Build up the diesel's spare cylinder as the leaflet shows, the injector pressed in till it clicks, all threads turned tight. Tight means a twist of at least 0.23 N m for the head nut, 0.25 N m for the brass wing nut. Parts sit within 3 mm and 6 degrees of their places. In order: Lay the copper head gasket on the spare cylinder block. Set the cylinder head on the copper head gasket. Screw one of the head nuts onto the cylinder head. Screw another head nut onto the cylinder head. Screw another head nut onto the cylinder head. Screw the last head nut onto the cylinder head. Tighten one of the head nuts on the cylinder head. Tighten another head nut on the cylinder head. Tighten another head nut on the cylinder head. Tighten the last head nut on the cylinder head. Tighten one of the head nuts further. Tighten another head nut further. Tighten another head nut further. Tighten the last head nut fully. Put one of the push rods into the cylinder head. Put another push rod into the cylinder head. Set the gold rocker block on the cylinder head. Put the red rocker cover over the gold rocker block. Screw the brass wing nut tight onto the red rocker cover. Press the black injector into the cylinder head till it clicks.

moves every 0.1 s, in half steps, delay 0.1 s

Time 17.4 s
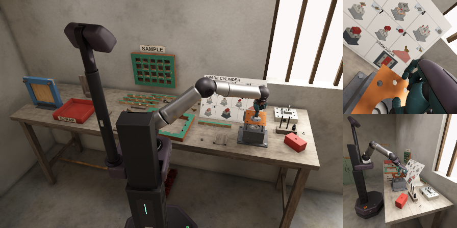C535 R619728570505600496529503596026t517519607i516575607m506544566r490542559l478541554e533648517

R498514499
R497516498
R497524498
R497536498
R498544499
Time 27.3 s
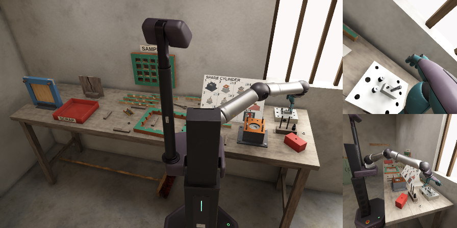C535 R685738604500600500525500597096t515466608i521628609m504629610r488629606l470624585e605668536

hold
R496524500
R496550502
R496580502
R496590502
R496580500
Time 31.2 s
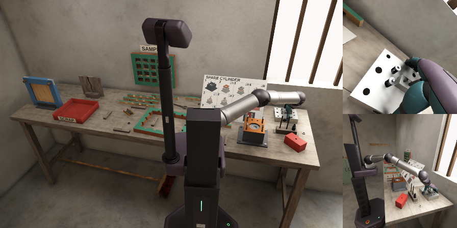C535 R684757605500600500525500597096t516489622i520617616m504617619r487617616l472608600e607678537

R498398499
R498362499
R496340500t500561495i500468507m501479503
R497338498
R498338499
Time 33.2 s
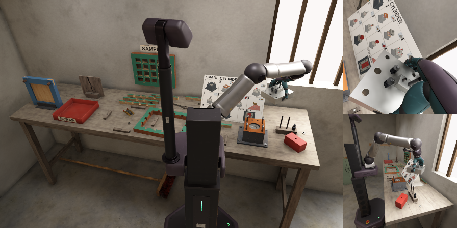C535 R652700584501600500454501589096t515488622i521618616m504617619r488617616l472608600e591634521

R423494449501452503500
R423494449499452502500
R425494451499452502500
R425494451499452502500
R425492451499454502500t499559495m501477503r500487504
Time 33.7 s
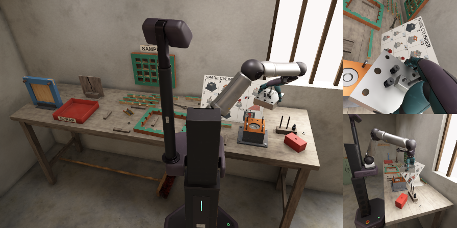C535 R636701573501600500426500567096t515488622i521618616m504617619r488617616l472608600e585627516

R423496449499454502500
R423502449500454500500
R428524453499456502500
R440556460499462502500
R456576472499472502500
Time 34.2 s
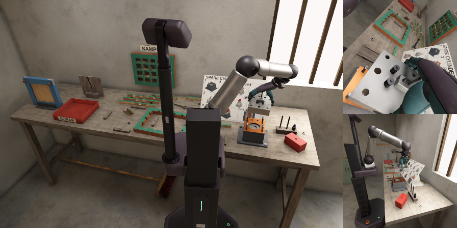C535 R621704563501600500408501538096t515488622i521618616m504617619r488617615l472608600e578621512

R475576483
R486550492
R494522494t503563494i499468508m500480503r500491503
hold
hold
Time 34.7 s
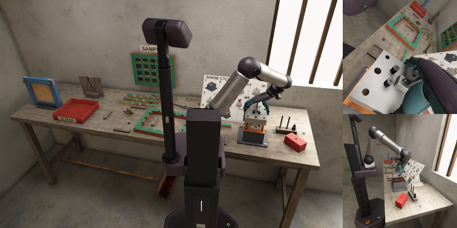C535 R617718560500600500404500530096t515489622i521618616m504617619r488618615l472608600e581623513

hold
R499490497496498502500
R499494497495498504500
R501496498492498505500
R501498498492498505500
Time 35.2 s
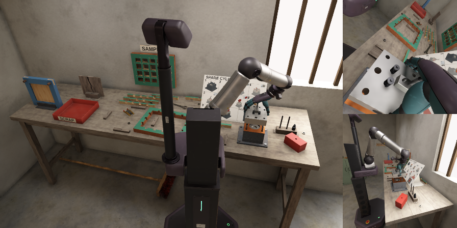C535 R617718560499600498404500529096t516489622i521618616m503617619r487618615l472608600e581624513

R499500497
R499504497496498502500t500562494i500467508
R498506496
R499506497
hold
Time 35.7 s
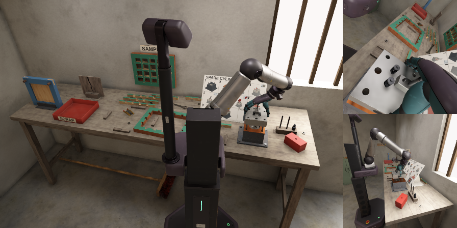C535 R617721560497600495404499528096t515489622i521618616m503617619r487618615l472608600e584626515

R498498496
hold
hold
hold
R498508499
R498526499
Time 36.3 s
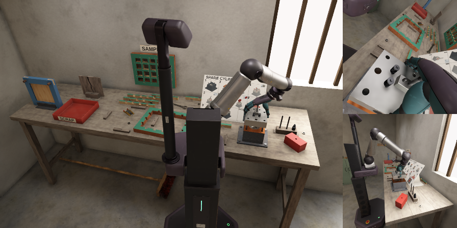C535 R617722560497600495404499528096t515489622i521618616m503617619r487618615l472608600e584626515

R498540499
R498542499t500562494m502479503r501490503
R498532496
R498520496
hold
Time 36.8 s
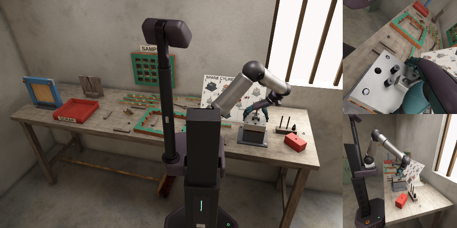C535 R617731560497600494404499528096t515489622i521618616m504618619r487618615l472608600e588630516

Rt499562494r501491503
hold
hold
R499500497t499532502i500484506m501489502r501495502
Rt501500500i500500501m500499500r500499500l500501500
Rt500498499i500502499m500502499r500502499l500502498
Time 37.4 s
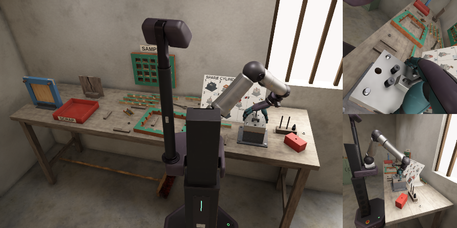C535 R617733560498600494404500528096t514489622i521619616m504618619r488619614l472608600e588630517

Rt500496498i500503497m500503497r500504497l500504497
Rt500492496i500509491m500509492r500506495l499513488
Rt501482489i500510491m500511490r500510491l499511490
Rt498485491i500506495m501505496r500505496
Rt499491492i500499501l499504495
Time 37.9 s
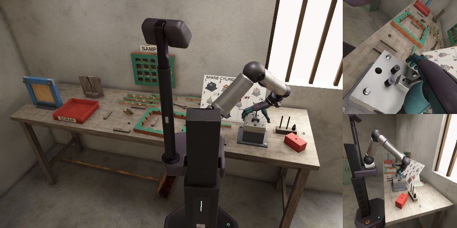C535 R617732560498600494404499528096t515472615i521630607m503629610r487628607l471620590e588630517

Rt500497496i500496503
hold
Ri500499501
hold
R498492499
R498480499
R498462499
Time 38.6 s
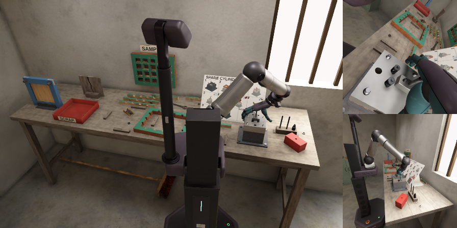C535 R617732560497600494404499528096t515467609i521627609m504628611r487628607l471621589e588630517

R498442499
R497420498
R497400498
R497398498
R498414499
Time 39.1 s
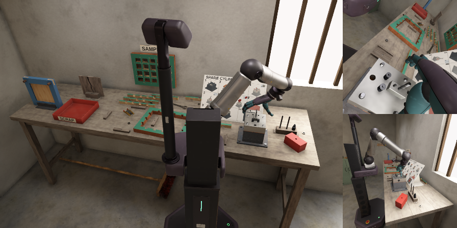C535 R617720560497600495404499528096t515467609i521627609m504628611r487628607l471621589e584626515

R498442499
R498470499
hold
hold
hold
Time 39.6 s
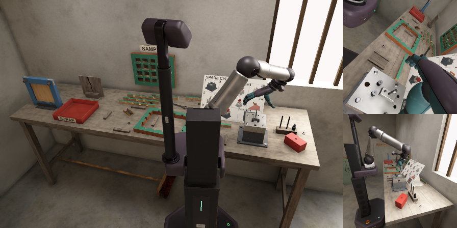C535 R617708560497600495404499528096t515467609i521627609m504628611r487628607l471621589e580622513

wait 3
R498500499
hold
hold
Rt501500501i500499501m500498500
Rt501504505i498494506m499481506r500491504l499501499
Rt502511509i496487510m500443499r500455508l501480514
Rt502516511i495482512m501429478r501422485l505441513
Rt501516509i496485508m502443459r502430462l508423485
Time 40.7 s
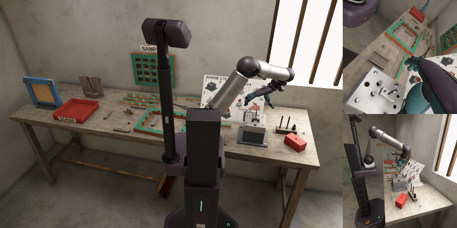C535 R617708560497600495404499528096t516471614i519621615m504601617r487611614l471616593e580622513

Rr502463454l506445458
Rt498506502r501490476l503479464
Ri500501500m501498495l500498482
Rr501500498l500500495
Rl501500496
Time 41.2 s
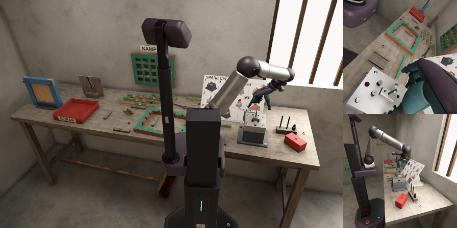C535 R617708560497600495404499528070t516488623i515604624m506544575r489540570l478539563e580622513

Rr500500498l501500498
Rr500500498
R502486497501502498500t500515501i500489501r500500498
R508462498501504498500t500517499i500489502
R534458497504518498500t500515496i500485496
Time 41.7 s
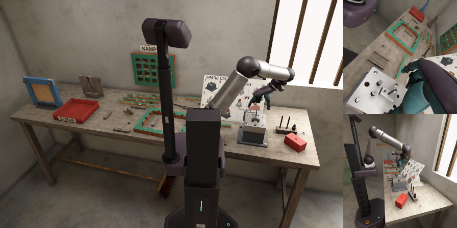C535 R617707560497600495404499528059t515497624i515598625m506544575r490540567l479539560e580622513

R571482498509536496500t500511489i500487490
R604516497513552494500t501511485i501486483
R621544495514558492500t501510488i501490487
R625556498515560490500t501512493i501490493
R622562498514560488500t500506499i500499500
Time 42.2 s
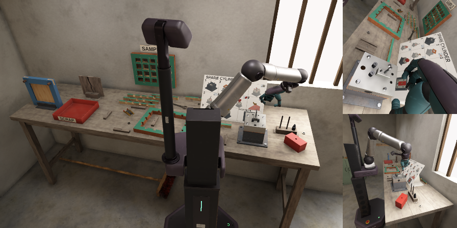C535 R635707560500600502417499555027t516517608i516576608m506544575r490540566l479539560e585626511

R622562498513560487500t501514495i502487495m500500497r500500498l500500498
R622562498511560486500t500501499i501495499m499500500r500500499l500501500
R622564498509562485500m500500501l500500501
R621564500509562482500t500497501i500499501m500500501l500500501
R620564502509562482500t501512496i502487495m500500498r500500498l500500498
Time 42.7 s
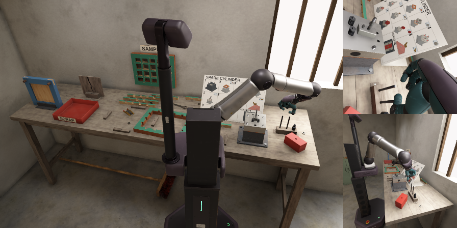C535 R662721560512599507449500586016t517524606i517568607m506544574r490540565l479539560e596636508

R623562501507562481500t500501500i500500501m499500500r500500501l501500500
R620568502504560481500i499505502m500500501r500500501l500500501e535554516
R615574503503556483500l500500501e535560523
R597590504502548485500
R577604504501538487500i500501500
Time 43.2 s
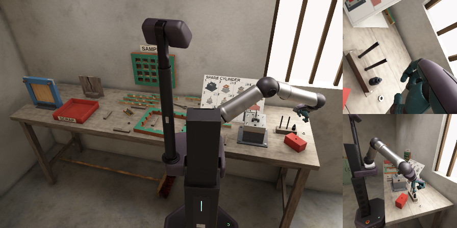C535 R689736561525597503490500599015t517526606i517568607m506543574r490540566l479539560e603647510

R550606502499526490500
R525590501500516493500
R509560501
R500532500
hold
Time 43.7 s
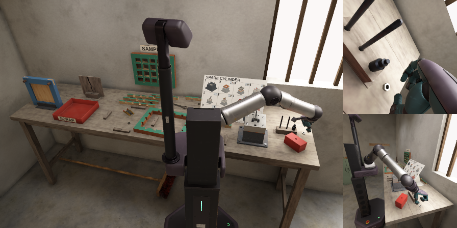C535 R698754561530595498505500600015t517525606i517569607m506544574r490540566l479539560e610660513

hold
hold
hold
R499512502500502500500
R500528504500506500500
R499544506500508500500
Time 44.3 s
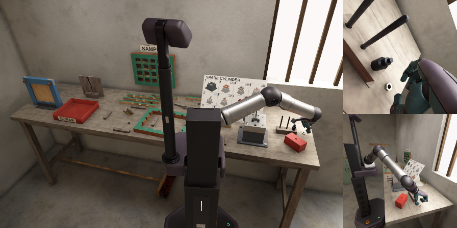C535 R698756561531595498506500600015t517525606i517569607m506544574r490540566l479539560e610661513

R500546504
R499540502
R500528500
R498514499
R498506499
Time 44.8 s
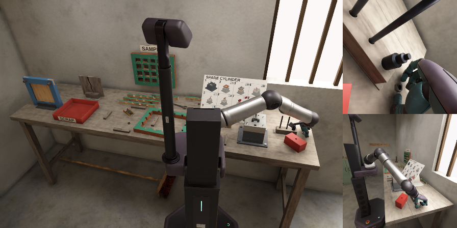C535 R698765562531595497509500600015t517525606i517568607m506544574r490540566l479539560e612667513

hold
hold
Rt501504500i500496501
hold
Rt500504500i500496501
Ri500496501
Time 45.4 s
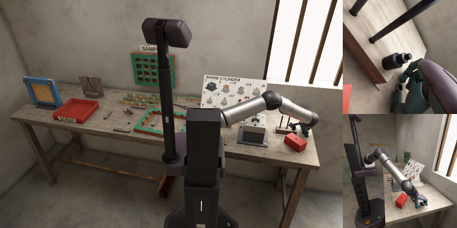C535 R698765562531595497509500600011t518529606i517566607m506544574r490540566l479539560e612668513

Rt500502501i500496501
Rt500502500i500496500
Rt500503500i500496500
Rt500503500i500496501
Rt500499499i500499500
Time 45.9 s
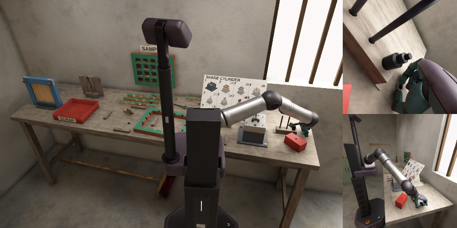C535 R698765562531595497509500600005t517532606i518561607m506543574r490540566l479539560e612668513

Rt501501499i501498499m500500498r500500498l500500498
Rt501502498m500500497r500500497l501500497
Rt500504499i500497500m500500497r500500497
R497500498t500503499m500500497r500500497l501501497
R497494498i500496499m500500497r500500497
R497484498m500500497r500500497l500500498
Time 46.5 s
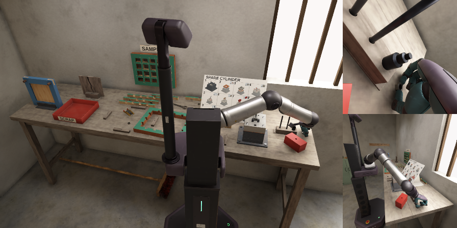C535 R698765562531595497509500600005t517532606i518561607m506544571r490540562l479540556e612668513

R497468498m500500497r500500497l500500498
R498448499t500502499i500497499m500500497r500501498
R498422499l500501499
R498396499m500501500r499501501
R497376498t500501500m500500501l500500501
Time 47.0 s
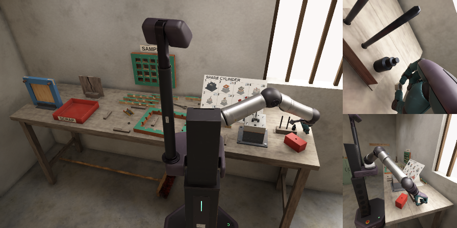C535 R698758562531595497509500600004t518533606i518561608m506544566r491541559l479540553e610662513

R497366498m500500502e466432510
R498364499
R497372501
R498394499
R497420498
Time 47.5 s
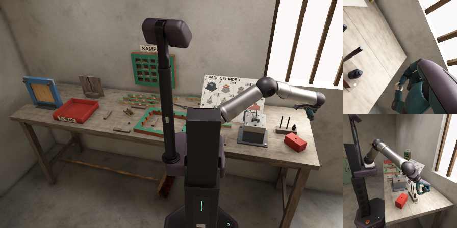C535 R698731562531595497509500600005t518532607i518561608m506544568r490541560l478540554e603648515

R497454498
hold
R498492499
hold
hold
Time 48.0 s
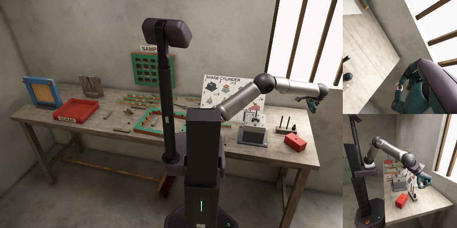C535 R698720562531595497509500600005t518532607i518561608m506544568r490541560l478540554e601645515

hold
B501504500
B502514500
B505529500
B508543500
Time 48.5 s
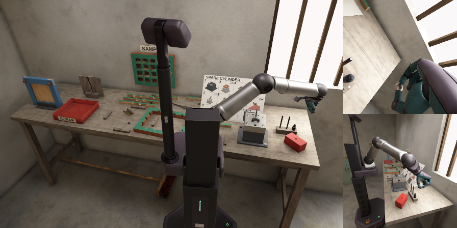C535 R695721563530595497509500600005t518532607i518561608m506544568r490541560l478540554e599645515

B510553499
B511558499
B511559500
B510555500
B509547500
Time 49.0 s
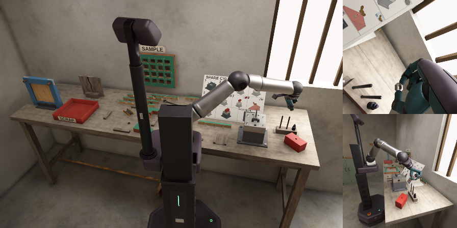C535 R667720572531595497509500600005t518532607i518561608m506544568r490541560l478540554e573644523

B507535500
B504521500
hold
hold
hold
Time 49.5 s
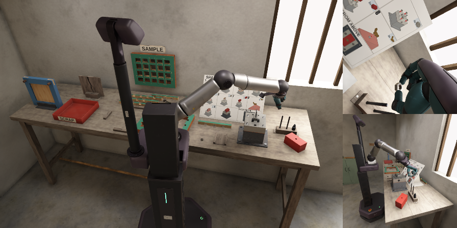C535 R654720575531595497509500600005t518532607i518561608m506544568r490541560l478540554e557645528

hold
hold
R472490488500486500500 B500500500
R449484477500472500500
R417474460500454500500
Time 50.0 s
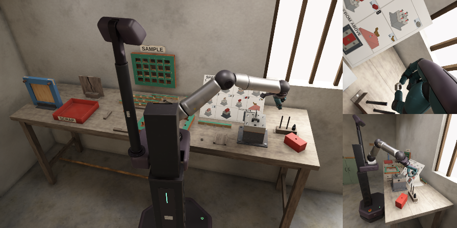C535 R653720575531595498506500600005t518532607i518561608m506544568r490541560l478540554e558644528

R394468451500440500500
R379464444500432500500
R376464442500428500500
R376464442502428501500t500502499
R375464444501428503500t500503498i501496498m500500499
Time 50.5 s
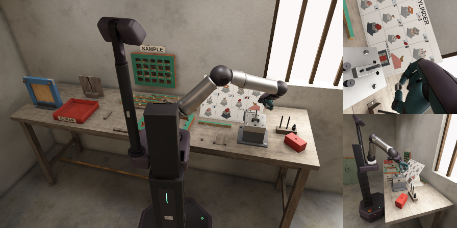C535 R631714565530595511462501592005t518532607i518561608m506544568r490541560l478540554e550633516

R376468442501428503500t500504498m500500498r500501499l501500499
R378480443499428502500r500501498
R391516449499436502500m500501498l500501498
R411552458499448502500
R443570475499466502500
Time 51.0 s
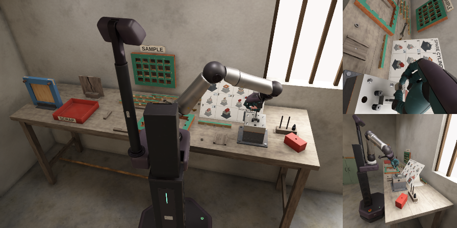C535 R605711554520595524422501563005t517533606i518560607m506544565r490542558l478541553e541624509

R470564487499482502500
R489542496t500503499
Rt500501500i500497499m500499501l501499501
Rm500499502r500500501
Rt500502499r500500502l501499502
